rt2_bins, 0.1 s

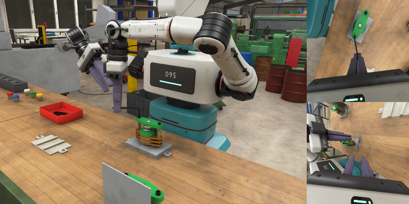R 281 -207 174, 0 71 -71, 0 -71 -71, 26. L 351 -78 133, 2 -2 -100, 82 58 1, 4. Base. Camera 893 496 418, -75 -58 -32, -62 79 2

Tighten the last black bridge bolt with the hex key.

0 128 128 128 128 128 128 204 128 128 128 127 128 125 255 128 128 128
